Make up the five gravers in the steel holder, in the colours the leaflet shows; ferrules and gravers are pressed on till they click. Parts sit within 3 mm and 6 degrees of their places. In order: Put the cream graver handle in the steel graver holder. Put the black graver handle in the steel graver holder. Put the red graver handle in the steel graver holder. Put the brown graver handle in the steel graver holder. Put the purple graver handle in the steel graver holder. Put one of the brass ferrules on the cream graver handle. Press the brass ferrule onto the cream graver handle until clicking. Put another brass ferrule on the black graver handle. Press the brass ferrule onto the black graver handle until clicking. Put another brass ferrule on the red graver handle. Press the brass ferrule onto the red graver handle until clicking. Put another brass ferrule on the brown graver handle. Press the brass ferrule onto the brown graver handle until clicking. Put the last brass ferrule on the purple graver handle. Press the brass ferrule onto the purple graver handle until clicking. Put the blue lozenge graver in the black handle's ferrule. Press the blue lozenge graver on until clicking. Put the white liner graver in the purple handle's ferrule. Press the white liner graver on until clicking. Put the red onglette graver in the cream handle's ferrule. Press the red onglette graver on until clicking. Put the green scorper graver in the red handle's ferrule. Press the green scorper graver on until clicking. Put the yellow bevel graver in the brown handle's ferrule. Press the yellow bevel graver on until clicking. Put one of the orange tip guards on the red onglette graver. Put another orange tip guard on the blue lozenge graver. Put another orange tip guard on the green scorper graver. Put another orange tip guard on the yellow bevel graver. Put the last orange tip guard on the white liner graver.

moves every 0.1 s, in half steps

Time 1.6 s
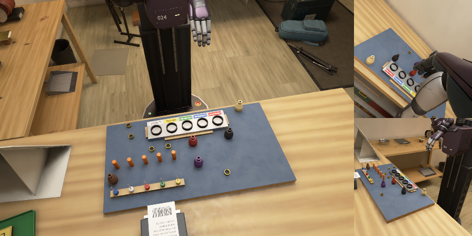C554 R515608415500600500520500402080t513490603i518589604m503590605r489590602l476588586e451533426

R502500500
B503504498
B512513495
B523525490
B531533487
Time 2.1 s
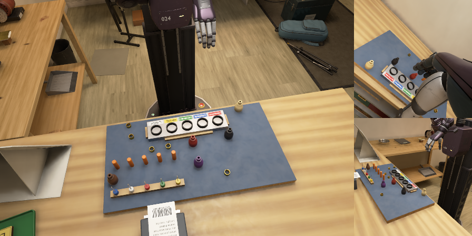C554 R521607410501600500518500402080t513490603i518589604m503590605r489590602l476588586e457533422

B534536485
B531533486
B523525490
B512513495
hold
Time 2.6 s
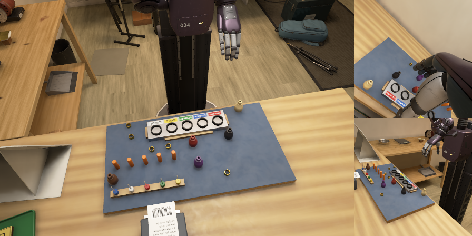C554 R535608397500600500514500401080t513490603i518589604m503590605r489590602l476588586e470533413

hold
hold
hold
hold
hold
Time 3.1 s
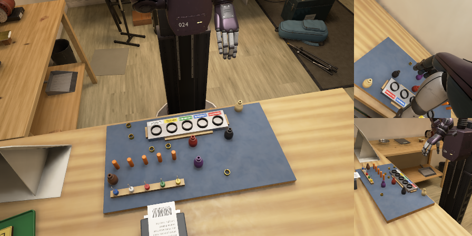C554 R534608398500600500515500401080t513490603i518589604m503590605r489590602l476588586e470533413

hold
hold
hold
Ri501500500r500489501l500497502
Rm501500500r500467495l501480506
Ri502500500m502500500r501449473l505453495
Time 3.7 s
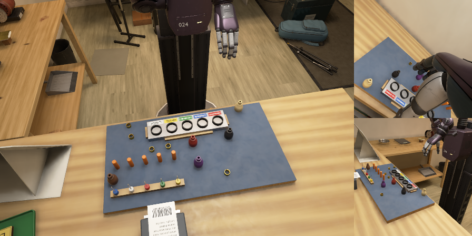C554 R534608398500600500515500401080t513490603i518589604m504590605r489576603l477582589e470533413

Rr502457459l506449471
Rr502479460l504468461
Rr501495481l501492470
Rl500500489
Rt500502501i500498501m500498500r500500497l500501496
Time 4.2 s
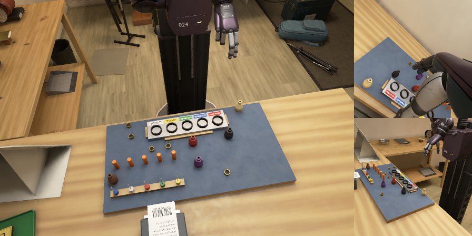C554 R534608398500600500515500401080t513489603i520589604m505590605r492533559l482532552e470533413

R504508499t500512501i500485501m500488500
R509518497500498500500i500486501
R514532490t500513500i500489500m500488500
R519548485498498500500t500511500i500491500m500488500
R526566482498498500500t500514500i500489500m500488500
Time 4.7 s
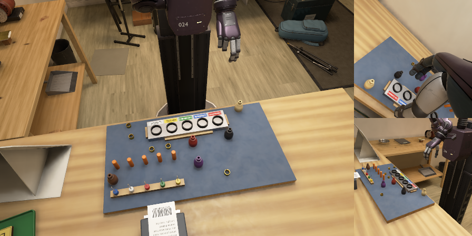C554 R536614396500600500516500401055t513505604i520572606m505574605r492533556l482533551e474536410

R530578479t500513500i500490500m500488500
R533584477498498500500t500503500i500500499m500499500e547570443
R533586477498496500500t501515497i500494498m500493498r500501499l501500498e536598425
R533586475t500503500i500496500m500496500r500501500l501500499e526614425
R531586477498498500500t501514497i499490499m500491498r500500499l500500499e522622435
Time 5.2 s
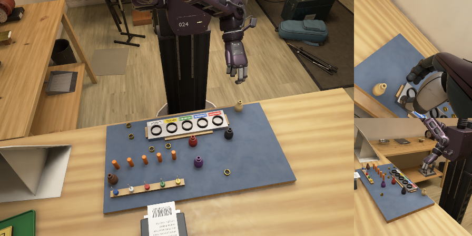C554 R544636390500600499518499402026t513522603i520561605m505561604r492534555l482533549e486556394

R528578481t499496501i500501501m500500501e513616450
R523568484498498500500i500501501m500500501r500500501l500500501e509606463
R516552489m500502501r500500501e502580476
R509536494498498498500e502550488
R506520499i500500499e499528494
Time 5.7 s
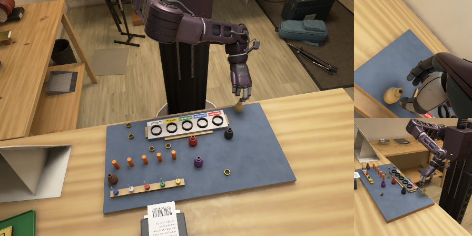C554 R550652386500600498520498402029t512519604i520560606m505560605r492534556l482533550e488580386

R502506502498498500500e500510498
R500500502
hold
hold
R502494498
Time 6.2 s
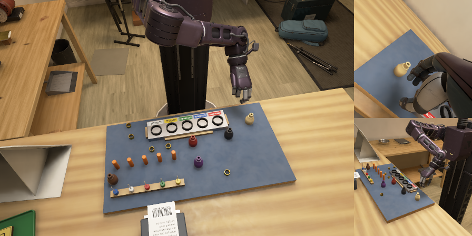C554 R550653386500600498520498402029t512518604i520560605m505560605r492534556l482533550e488581386

R505488493500498500500
R512486480e491506496
R517488464500498500500e489520494
R520494455500496500500e491520494
R521500453
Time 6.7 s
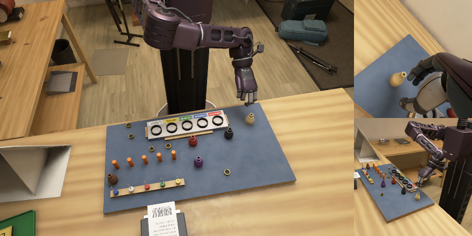C554 R553650379500600498523498403029t512518604i520560605m505560605r492534556l482533550e486583385

R519506463498496498500
R512510478498496500500e497524495
R506508491
R502504498
hold
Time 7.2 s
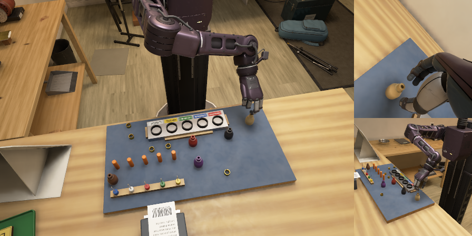C554 R556652373500600497525498403029t512518604i520561605m505560605r492534556l482533550e486587384

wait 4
R501498504
hold
hold
hold
R506512489t500505500i500496500m500495500e498524498
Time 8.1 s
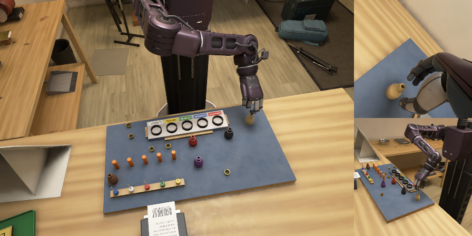C554 R556652373500600497525497403029t512518604i520561605m505560605r492534556l482533550e486587384

R512524478e500542498
R509532481t500505500m500495500e502542498
R505528495t500504500i500497500m500495500
R502520502500500498500t500504500i500497500m500495500
R499516504t500504500i500496500m500495500e496520499
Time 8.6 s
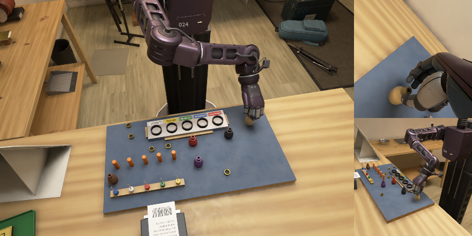C554 R558659370501600498525498403016t512525604i520555605m505552605r492534556l482533550e486595384

Rt500504500i500496500m500495500e494516499
Rt500504500i500496500m500495500
Rt500504500i500496500m500495500
R502500502t500499500i500496501m500500499
Ri500496500
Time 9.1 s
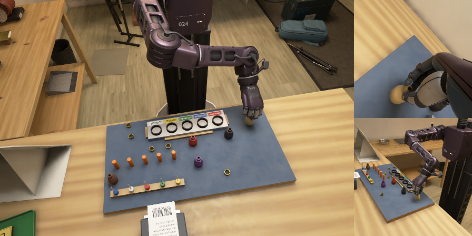C554 R557660370501600498525498403008t513528605i520550605m505548606r492534556l482533550e486597384

R500498502i500495500m500501499
R498488502t500503499i500498499m500499500e500480498
R489474502t501508498i500498499m500497499r500500499l500500499
R471462503500502500500r500500497l500500498e484432499
R447456501m500498499e465410500
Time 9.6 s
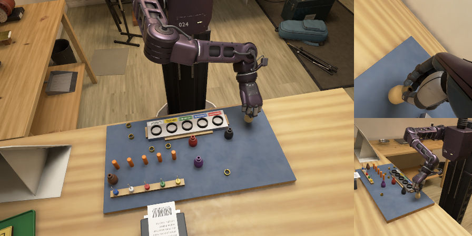C554 R554655370501600498524498403006t513529604i520547605m505548605r492534554l482533549e484590383

R421454500t500505499l501500498e446402505
R404456501500502502500r500501498l501501498e422422504
R406468501500504502500i499497499m500497499e418452504
R419482500r500501498e430468506
R445500500502502500500t501506498l500500499e456476506
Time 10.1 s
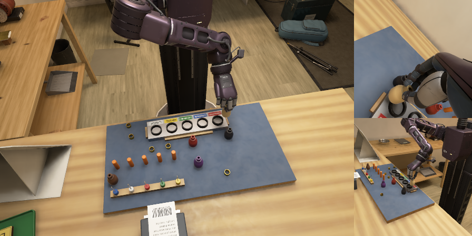C554 R532646369501600497522497403006t513529605i520547605m505548605r492535551l483534547e466573384

R469510501e481486505
R487508502r500500499l500500499
R498502502500502502500
hold
hold
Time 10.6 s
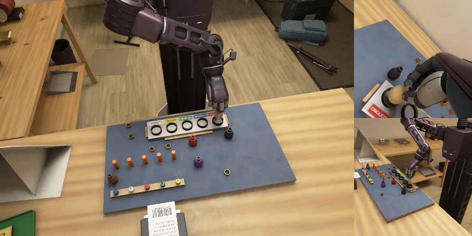C554 R528648369501600498521498402006t513529604i520547605m505548605r492535550l482534546e464571385

R502510498495500503500
R503522496491500506500
R502526498
R502524502
R500520502
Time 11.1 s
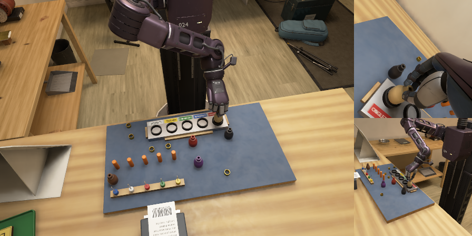C554 R528653369498600494521494402006t513529604i520547605m505548605r492535550l482534546e467575384

R500516502
R502508502
hold
hold
hold
Rt500503499i500498499m500498499
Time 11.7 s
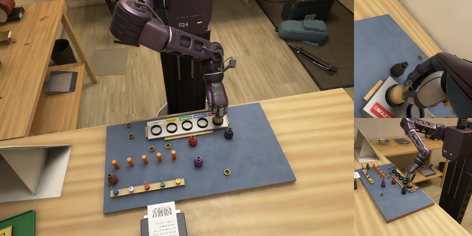C554 R528655369498600494521494402006t513529604i520547605m505548605r492535550l482534546e467576383

R502498500t500501500i500499500m500499500
R502496500t500498500i500502500m500502500
R502492502t500496500i500505500m500505500
R502484502t500490500i501513500m500512500r500500501l500500501
R502476498i500512500r500499502l500499502e499478506
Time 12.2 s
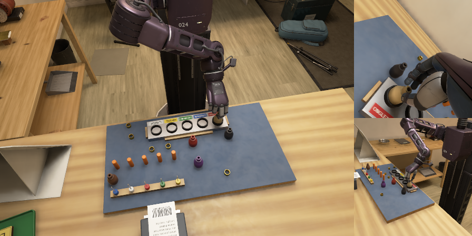C554 R528653368498600494521494402016t513524604i521553605m506554605r492535550l482534546e467575384

R513472482t500494500i499507500r500498503l500499503
R527474462502500498500i499502500m500502500l500499503
R537490450505500497500r500500502
R538506448505500497500e512538490
R525516464l500500501e506544489
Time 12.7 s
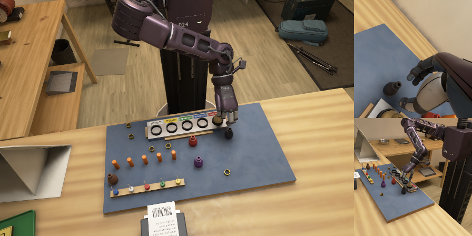C554 R535649359499600497521497402029t513518604i520560605m506560605r492533554l482533549e469576384

R511520482503500496500r500500501e503532492
R505514495
Rr500500501
hold
hold
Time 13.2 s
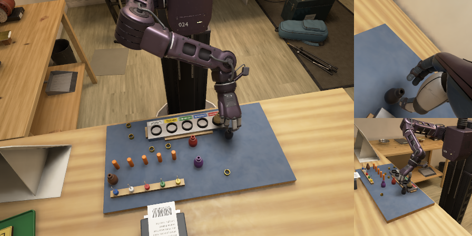C554 R536652356501600498521498402030t513518604i520560605m506560605r492533555l482533550e469580383

R502510498t500505500i500495500m500495500
R503522494
R503530496t500505500i500494500m500495500
R502528500t500504500i500494500m500494500e503526496
R502522502t500504500i500494500m500495500e499532496
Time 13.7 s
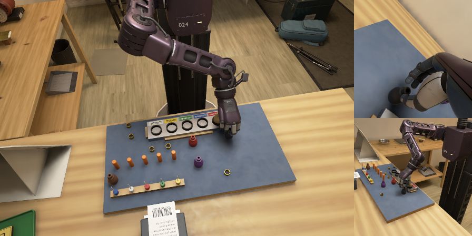C554 R536658355501600498521498402016t513524604i520553606m506553606r492533555l482533550e470584382

R502514502t500504500i500494500m500494500e492526497
Rt500504500i500494500m500494500e498516498
Rt500504500i500494500m500494500
Rt500501500i500494500m500498500
Rt500504499i499498499m500498499
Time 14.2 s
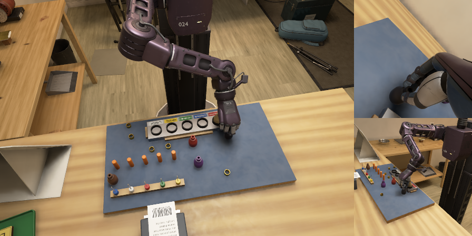C554 R536660355501600498521498402007t513527605i521545606m506547606r492533555l482533550e469588381

Rt500508498i499498498m499497498r500501498l501501498
Rr500500497
R499490504t501505498i500499498
R499476504500502500500m500498499r500500498l500500498
R493460507
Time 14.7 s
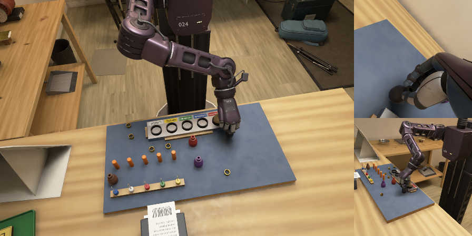C554 R536657355501600498520498402006t513528604i520546605m505547606r492534552l482533547e468586382

R484448511500504502500t500504499e479458506
R464444522e468444510
R448444531500504500500e451444514
R434456537500504500500r499501499e436456515
R430472538500504500500t499505498i499497499m500497498l500501499e438464517
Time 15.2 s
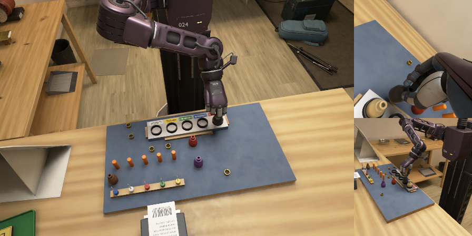C554 R524644362501600497517497402006t513528604i520546605m505547606r492534551l482533547e458575384

R437496535e449476515
R450512530502504502500r500501499e462496507
R470522519502504502500t500506499l500500499e480512500
R488524510e492514497
R497514506
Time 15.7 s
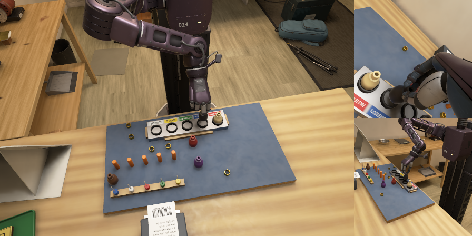C554 R514648367500600498515498401006t512528604i520546605m505547605r492535550l482534545e450574386

R502504502500502500500
R502500502
hold
R502502502
R502510498502500502500
R503520496503500505500
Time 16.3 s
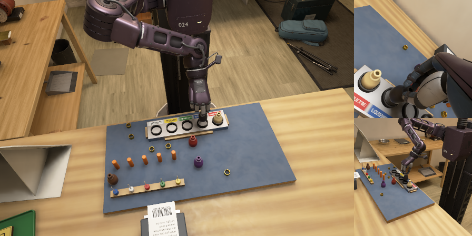C554 R514649367500600498514498401006t512528604i520546605m505547605r492535550l482534545e450575386

R505526497
R504524501
R502520502
R502514502
R502508502
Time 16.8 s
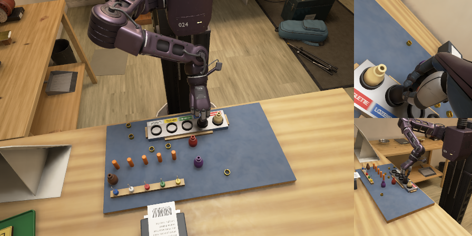C554 R514655366499600499514500401006t512528604i520546605m505547605r492535550l482534545e452579384

hold
hold
Rt500504499i499498500
R502498502t500501500i500499500m500499500
R502496502t500499500i500501500m500501500
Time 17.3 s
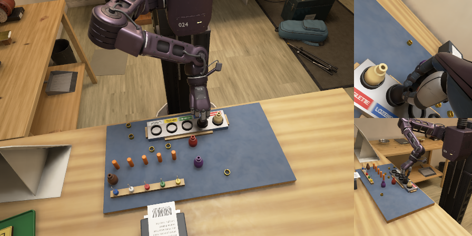C554 R514655366499600499514499401006t512528604i520546606m505548605r492535550l482534545e452579384

R502492502t500497500i500503500m500503500
R502482500t500495500i500505500m500505500
R501474496t500490500i500513500m500513500r500499502l500499502
R486476475500504500500t500493500m500510500r500498503e482480509
R470484450498506498500l501499503e470488511
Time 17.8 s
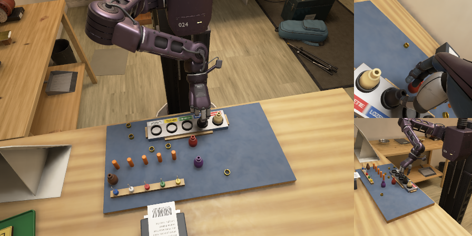C554 R513650364499600499513499401026t512519605i520557606m505559605r492534552l482533547e450576385

R463496436498508498500r500499502l501499502
R465504437498508500500r500500502l501499502
R474512453498508500500
R485514471498506500500l500500501
R494510489498504500500r500500501
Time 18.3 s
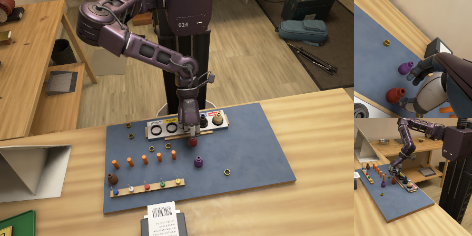C554 R505652350500600498506498400030t512518605i520560606m505560605r492533554l482532549e444578386

R498502498
hold
hold
R500510498t500505500i500494500m500495500
R501524496
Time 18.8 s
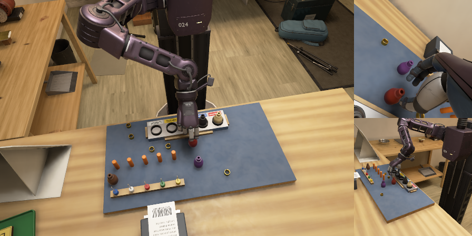C554 R504654349500600498505498400025t512520605i520557606m505558605r492533555l482532550e443579386

R500530498t500505500i500494500m500495500
R502528500t500505500i500494500m500495500
R502520502t500504500i500494500m500495500e505510497
R502512502t500504500i500494500m500495500e502504498
R502506502t500505500i500494500m500495500e504500499
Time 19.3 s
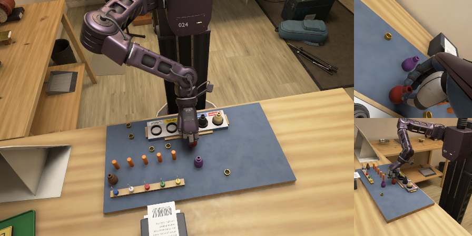C554 R504660349500600498506498400010t512527605i520549606m505550605r492533555l482532550e444583385

Rt500505500i500494500m500495500e500498500
Rt500505500i499494499m500495500
Rt501504499i499497499m500498499
Rt501507497i499497498m500498498r500501498l500501499
R502498502r500500497l501500498
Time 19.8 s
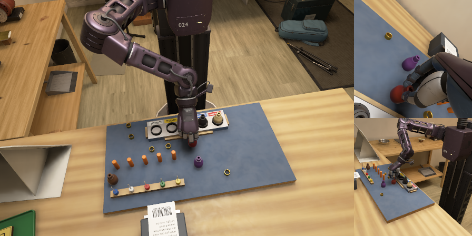C554 R504660349500600498506498400006t513528605i520546606m505548605r492534554l482533549e445583385

R502490502l501500498
R501480504r500500498l501500498
R500466512
R496456522
R491454539t500505499r500501498l500501499
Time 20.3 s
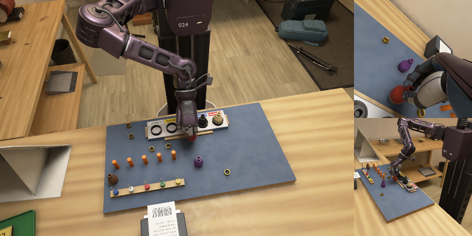C554 R504652352500600498506498400006t513529604i521546606m505548605r492534552l483533547e443579386

R488458555
R487470559e479474515
R488482553
R493496539
R496504524
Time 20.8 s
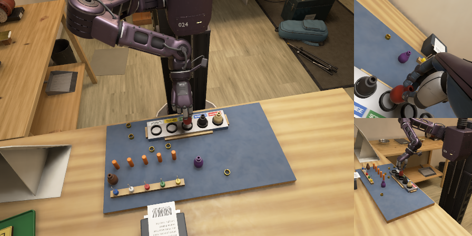C554 R500647364500600497506497400006t512529604i521546605m505548605r492535550l482534546e438574389

R500506512
hold
hold
hold
R502510500
R502522498
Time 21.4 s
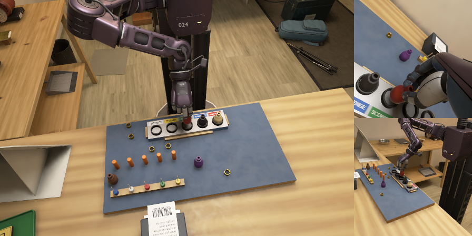C554 R500649365500600498506498400006t512529604i521546605m505548605r492535550l482534546e438575389

R502526498500500498500
R502524500
R502520502500500500500
R502516502
R502508502
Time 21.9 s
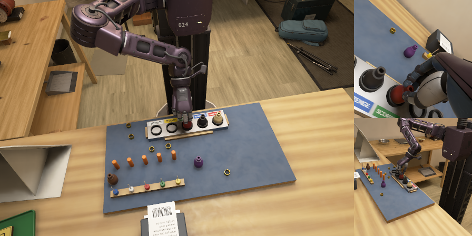C554 R500655364501600498506498400006t512529604i521546605m505548605r492535550l482534546e438580388

hold
hold
hold
Rt500503499i499498499m500499499
R502496500t499500500i500499500m500499500
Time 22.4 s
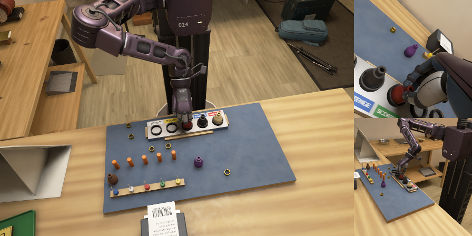C554 R500655364501600498506498400006t512528604i521546605m505548605r492535550l482534546e438580388

Rt500498500i500502500m500502500
R502492502t500496500i500504500m500504500
R502482502t501490500i500515500m500511500r500500501l500500501e499482504
R498472500i500513500m500510500r500499502
R480466486500502500500t500495500r500498503
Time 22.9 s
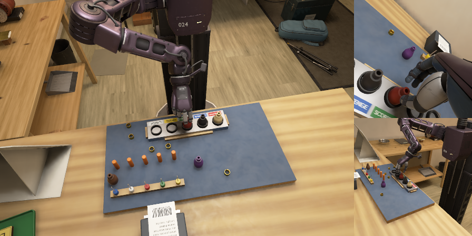C554 R500652364501600498505498400025t513520605i521558606m505558605r492534551l482534546e438577388

R457464468500504500500i499502500l500500501
R434470449500506500500r500500502l500500501
R420478439500506500500l500500501
R416486434500506502500l500500501
R414490434r500500501l500500501e443522534
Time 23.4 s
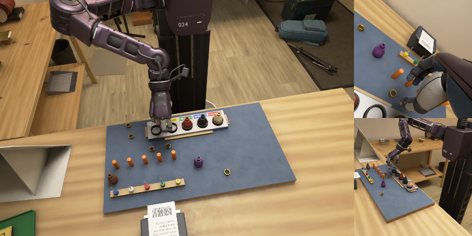C554 R483645351501600498501498400029t512519605i520560606m505560605r492533554l482534548e423575397

R414496434498504500500r500500501l500500501e446540531
R410500433498506500500l500500501
R411502431500506502500l501499502
R413504431500506502500
R414510434498506500500
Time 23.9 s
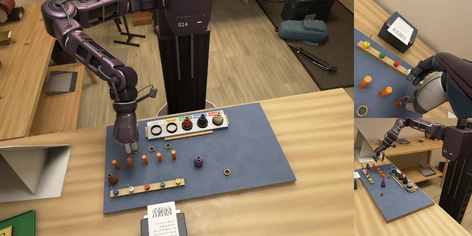C554 R459645332500600499496499400029t512519605i520560606m505560605r492533555l482533550e414582403

R414514436498506500500
R425518444498506502500e505512493
R441522453498506502500
R463524469
R480522484498504502500
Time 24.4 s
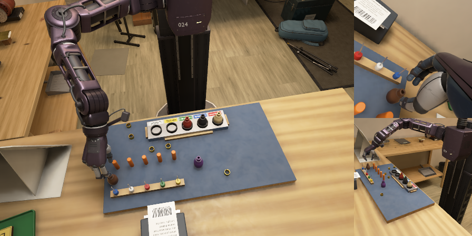C554 R441651318500600498492498400029t512519605i520560606m505560605r492533555l483533550e415586401

R495512495
R500504500
hold
hold
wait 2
R504496503
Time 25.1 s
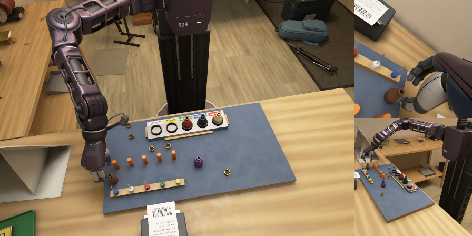C554 R440653318500600497490497401029t512519605i520560606m505560605r492533555l483533550e415587400

hold
hold
hold
R500510498t500505500i500494500m500496500
R501522496
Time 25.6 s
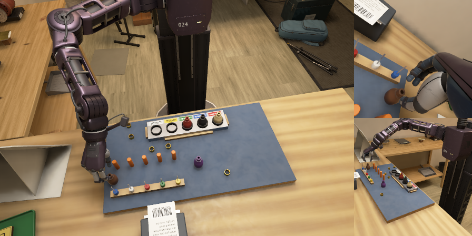C554 R440654317500600497490497400024t512521605i520557606m505558605r492533555l483533550e415588400

R500530498t500505500i500493500m500495500
R502528500t500505500i500493500m500495500
R502520502t500504500i500494500m500495500
R502512502500500500500t500504500i500493499m500495500e498516502
Rt500505500i500493499m500495500
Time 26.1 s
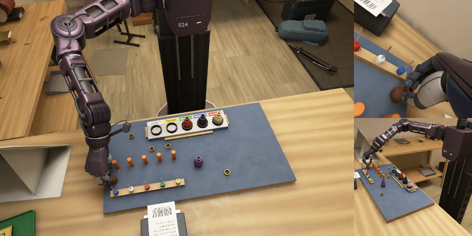C554 R440660317500600498490498400009t513527605i520547605m505551605r492533555l483533550e416592399

Rt500505500i500494500m500495500
Rt500501500i500497500m500499500
Rt501506498i499499499m500498499l500500499
Rt501507497i499499498m500498498r500500498l500500498
R502498502t501510497i500499499m500494498
